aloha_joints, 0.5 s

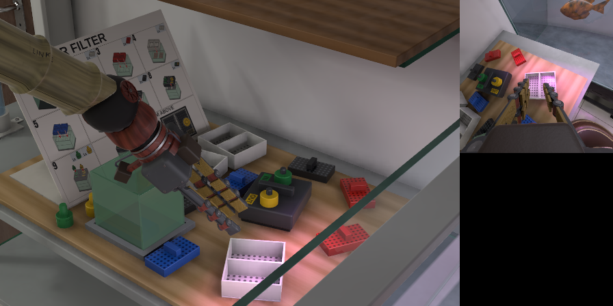R joints -3 -11 16 124 -49 23 89, 550 -52 1000, 56 -27 -78, -63 -75 -20, 32. Torso joints 77. Base. Camera -44 -833 1681, 53 69 -50, 79 -61 0
[-0.056, -0.200, 0.281, 2.173, -0.854, 0.405, 1.547, 0.25, 0.077, 0.000, 0.000, 0.000]

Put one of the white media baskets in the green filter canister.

[-0.058, -0.205, 0.273, 2.167, -0.827, 0.417, 1.517, 0.25, 0.028, 0.000, 0.000, 0.000]
